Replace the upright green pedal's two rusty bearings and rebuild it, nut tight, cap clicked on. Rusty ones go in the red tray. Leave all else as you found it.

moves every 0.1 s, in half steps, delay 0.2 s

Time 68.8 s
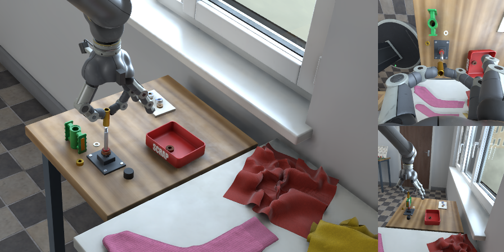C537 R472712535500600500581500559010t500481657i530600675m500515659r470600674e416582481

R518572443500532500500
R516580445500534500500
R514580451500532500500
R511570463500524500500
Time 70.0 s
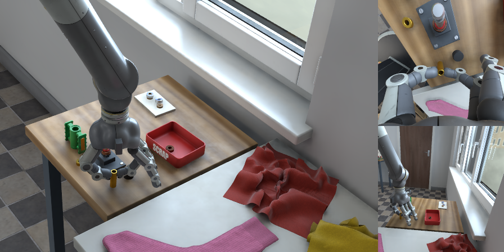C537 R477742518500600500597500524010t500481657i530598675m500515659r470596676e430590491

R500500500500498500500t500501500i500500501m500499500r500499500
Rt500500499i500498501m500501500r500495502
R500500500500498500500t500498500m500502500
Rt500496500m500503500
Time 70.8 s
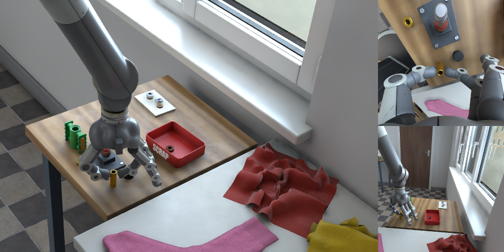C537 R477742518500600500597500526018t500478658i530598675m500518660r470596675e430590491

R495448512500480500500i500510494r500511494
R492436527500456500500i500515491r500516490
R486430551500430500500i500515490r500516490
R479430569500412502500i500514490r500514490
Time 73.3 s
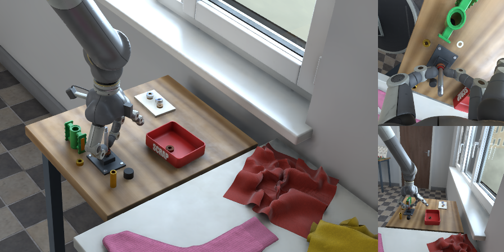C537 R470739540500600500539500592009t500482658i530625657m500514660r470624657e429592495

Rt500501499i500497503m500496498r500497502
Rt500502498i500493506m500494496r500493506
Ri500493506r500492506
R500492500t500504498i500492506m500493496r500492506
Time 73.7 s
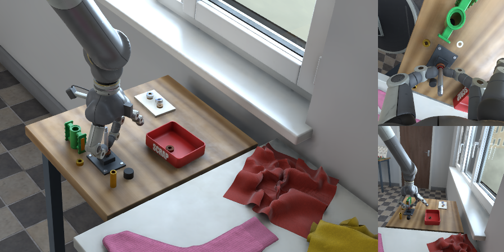C537 R470739540500600500539500592008t500482658i530623659m500513660r470622659e429592495

R500476500i500492506m500493497r500492506
R500458500i500492506r500492505
R500444500i500492505r500492505
R500438500i500492505r500492505
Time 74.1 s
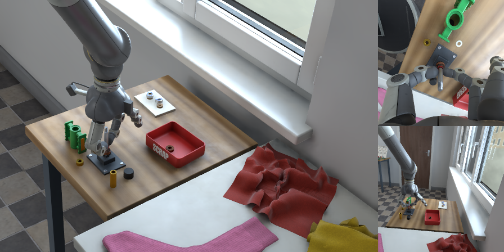C537 R470734540500600500539500592008t500482658i530613666m500513661r470612666e427590492

R500438500i500492505r500492504
R502438500500498500500i500492505r500493504
R508442505502492500500i500493504r500493504
R519464514504488500500
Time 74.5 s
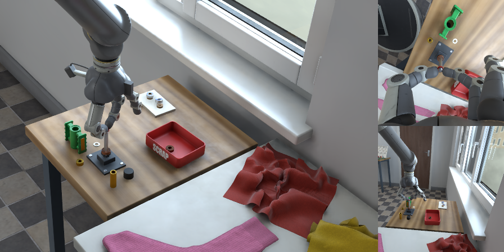C537 R470720540500600500538500593008t500482658i530603672m500513661r470602672e422585485

R532500523504484500500r500495503
R542540531506478500500i500498501r500495502
R547570536510472499500
R548586534510470497500
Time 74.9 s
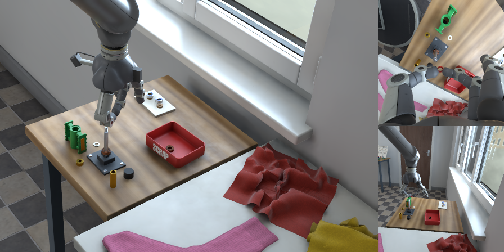C537 R477719544500600504526496597008t500482658i530599675m500513661r470597675e426586486

R544592530512468497500
R534588525512470497500
R527578518510478497500
R515560511506486496500
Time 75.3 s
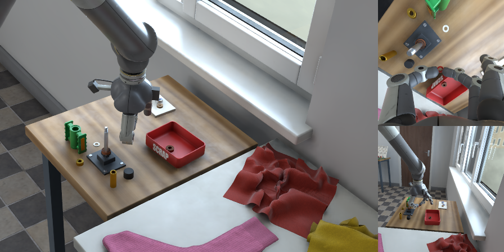C537 R486738551499599511502489599008t500482658i530598675m500513661r470594676e441597494

R506540504
R500520500
hold
R500502500
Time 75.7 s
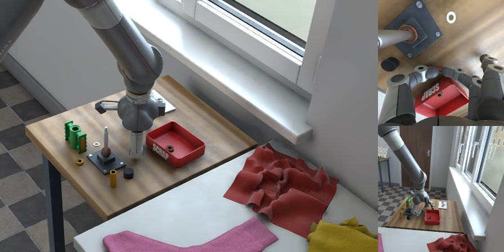C537 R488748553499599514496486599008t500482658i530598675m500513661r470594676e447603496

hold
R500500500
Rt500502499m500496498
R500500500500498500500t500500501m500499500
Rt500498500m500502500
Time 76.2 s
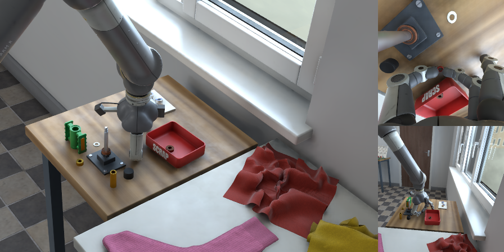C537 R488748553500599514496486599008t500482658i530598675m500513661r470594676e447603496

R500500500500498500500t500497500m500503500
R498490500500500500500t500495500m500505500
R498474498500504500500t500492500i500508496m500509500r500509496
R490452493498512502500t500495500i500516491r500519490
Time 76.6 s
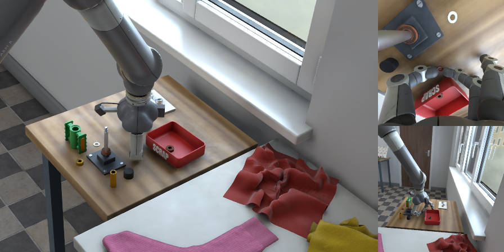C537 R488748553499599514495486599011t500480658i530598675m500515661r470594676e447603496

R479430484494520504500i500516490r500518490
R468412477490526503500i500512492r500516490
R460406473488530503500i500509493m500501499r500513491
R456410469488532501500i500509492r500511492
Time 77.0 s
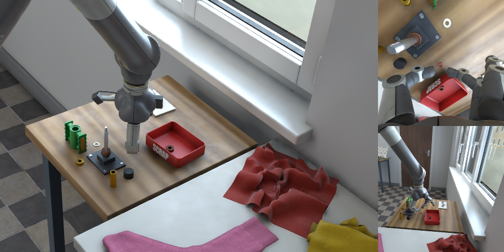C537 R485736550500599511506489599025t500475658i530613667m500523661r470611667e437594492

R453420464490532501500i500508493r500507494
R454444466490526501500
R462480471492520501500
R473518482494514502500r500504497
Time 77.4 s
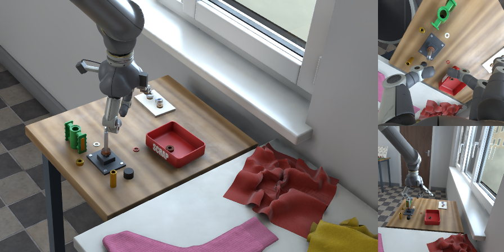C537 R475717543501600505530495595026t500475658i530623659m500523660r470623659e422584483

R487548491496508502500
R496564498496504502500r500503497
R500568500
R500562500
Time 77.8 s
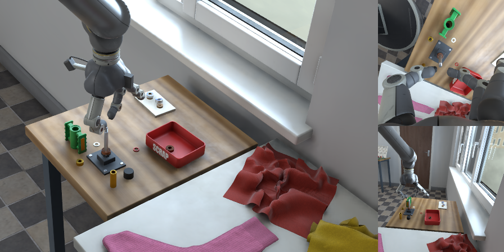C537 R470723540500600501538499592026t500474658i530624657m500523660r470624657e423586487

R498560498
R500550500e514520529
R500534500
R500518500
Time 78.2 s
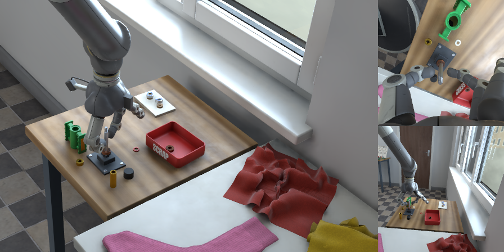C537 R470736539500600499539501592026t500475658i530624657m500523660r470625657e428591495

hold
hold
hold
hold
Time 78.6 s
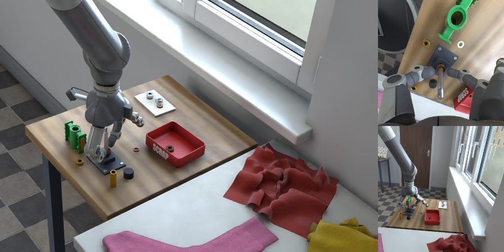C537 R470740539500600500539500592026t500475658i530624657m500523660r470625657e429593496

R500500500t500505500m500495500
hold
hold
Rt500504500m500495500
Rm500495500
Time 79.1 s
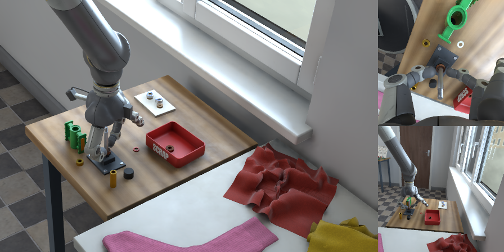C537 R470740540500600500539500592018t500478658i530624657m500520660r470625657e429592496

Rt500503500m500495500
Rt500500499m500499499
Rt500502497i500497503m500496497r500496503
Rt500503497i500493506m500493496r500493506
Rt500504497r500493506
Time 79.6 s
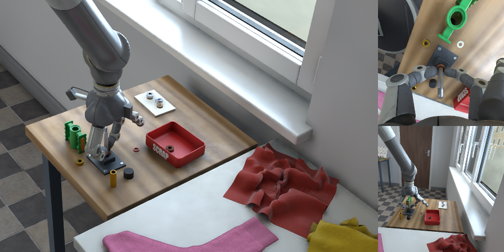C537 R470740540500600500539500592014t500479659i530624657m500517660r470625657e429592496

R500492500t500505498i500492506m500492497r500492506
R500478500i500492506r500492506
R500462500i500492506m500492496r500492506
R500450500i500492505r500492505
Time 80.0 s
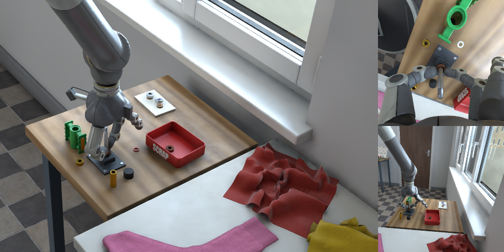C537 R470739540500600500539500592014t500479658i530616664m500517660r470616664e428591495

R500442500i500492505r500492505
R500440500i500493504r500492505
R502442500500498500500i500492504r500492505
R506448502500494500500t500505497m500492496r500492504
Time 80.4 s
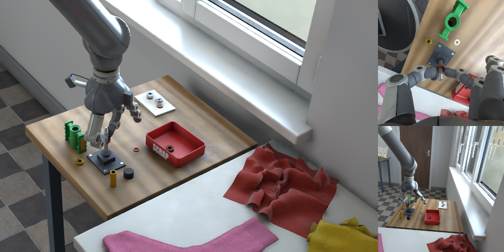C537 R470727540500600500539500592014t500479658i530606671m500517660r470606670e423586488

R523464508500486500500i500494503
R549484520500472502500i500494503r500496502
R570504530498456502500r500497501
R586518535498440500500
